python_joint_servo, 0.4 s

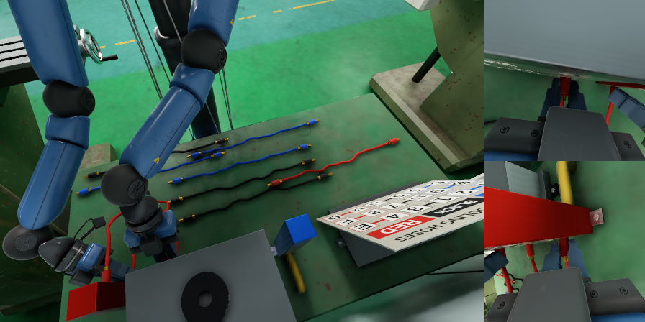R joints 23 25 54 49 -71 -27, 628 -277 63, 46 58 -67, 2 -77 -64, 15. L joints -40 41 45 -20 -66 45, 626 -154 124, 48 1 -87, 1 -100 -1, 15. Torso joints 806. Base. Camera 728 12 667, -49 11 -87, 28 96 -4
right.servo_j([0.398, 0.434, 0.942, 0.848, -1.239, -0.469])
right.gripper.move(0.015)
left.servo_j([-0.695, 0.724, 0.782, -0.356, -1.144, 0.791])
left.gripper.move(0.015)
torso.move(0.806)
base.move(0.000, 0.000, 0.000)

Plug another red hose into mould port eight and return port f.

right.servo_j([0.395, 0.421, 0.963, 0.867, -1.209, -0.478])
right.gripper.move(0.000)
left.servo_j([-0.695, 0.709, 0.808, -0.369, -1.128, 0.796])
left.gripper.move(0.000)
base.move(0.001, 0.000, 0.002)
